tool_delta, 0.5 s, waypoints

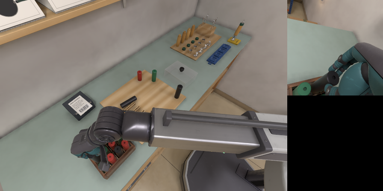R -190 511 110, 3 100 -4, -100 2 -3, 23, tips 15 27 122, 24 65 123, 6 65 123, -8 28 65, -16 31 57. Base. Camera 1538, 0 81 59, 100 0 0

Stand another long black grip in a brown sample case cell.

R498501543500500500485t501514496i499493499m500493497r500500499l501500501 B500500500
